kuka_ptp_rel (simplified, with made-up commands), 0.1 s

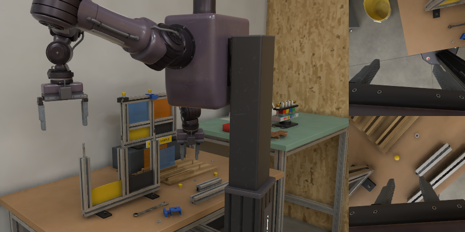R joints 75 65 -124 132 -61 -46 27, 247 -268 878, 11 -16 -98, -82 -57 0, 50. L joints 146 69 -140 129 -82 16 -67, 363 305 1115, -1 0 -100, -50 -87 0, 110. Torso joints 838. Base. Camera -467 1083 1344, 49 -85 -19, -86 -50 -1

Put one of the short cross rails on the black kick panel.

R: PTP_REL {A1 -3.43, A2 3.33, A3 1.06, A4 -1.85, A5 2.99, A6 0.20, A7 3.14}
L: PTP_REL {A1 0.01, A2 -0.04, A3 0.02, A4 -0.04, A5 -0.01, A6 0.05, A7 -0.01}
